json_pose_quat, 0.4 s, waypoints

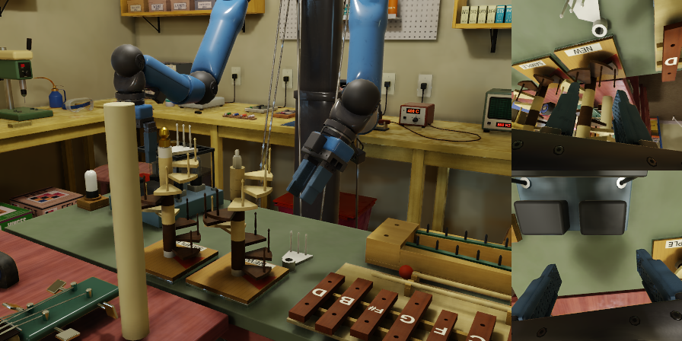R 610 -188 185, 0 0 -100, 0 100 0, 94. L 628 264 164, 48 -34 -80, 58 82 0, 42. Camera 1472 629 461, -84 -47 -26, -49 87 0
{"right": {"position": [0.610, -0.188, 0.185], "rotation": [0.000, 0.000, -1.000, 0.000], "gripper": 0.094}, "left": {"position": [0.628, 0.264, 0.164], "rotation": [0.298, 0.289, 0.905, -0.094], "gripper": 0.042}}

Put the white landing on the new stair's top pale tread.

{"left": {"position": [0.615, 0.259, 0.079], "rotation": [0.301, 0.252, 0.916, -0.083]}}
